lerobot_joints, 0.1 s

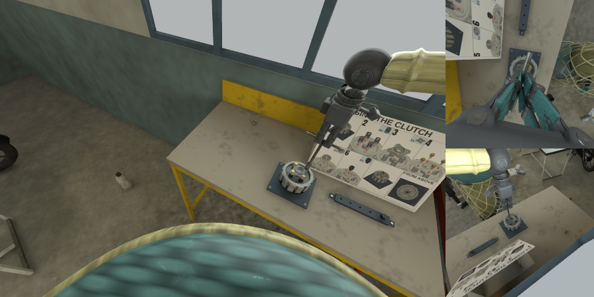R joints 131 56 52 127 -74 -77 2, 576 -246 282, 0 -2 -100, -86 51 -1, 8. Torso joints 735. Base. Camera 125 11 729, 63 10 -77, 15 -99 0
{"j1.pos": 130.8, "j2.pos": 56.0, "j3.pos": 52.4, "j4.pos": 127.0, "j5.pos": -74.2, "j6.pos": -76.5, "j7.pos": 2.2, "grip.pos": 7, "t1.pos": 735.3, "forward.pos": 0.0, "left.pos": 0.0, "turn_left.pos": 0.0}

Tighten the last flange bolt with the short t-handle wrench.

{"j1.pos": 132.2, "j2.pos": 55.6, "j3.pos": 50.1, "j4.pos": 127.2, "j5.pos": -74.0, "j6.pos": -74.5, "j7.pos": 27.3, "grip.pos": 0, "t1.pos": 735.7, "forward.pos": 0.0, "left.pos": 0.0, "turn_left.pos": 0.0}
